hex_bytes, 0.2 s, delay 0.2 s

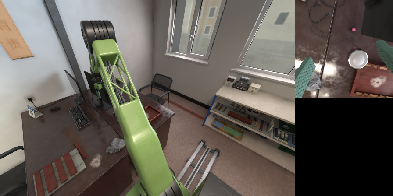R -432 578 898, -10 98 19, 29 -15 94, 104. Base. Camera 979, 0 58 81, 100 0 0

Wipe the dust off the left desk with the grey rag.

8008008008008008000007FB79D800
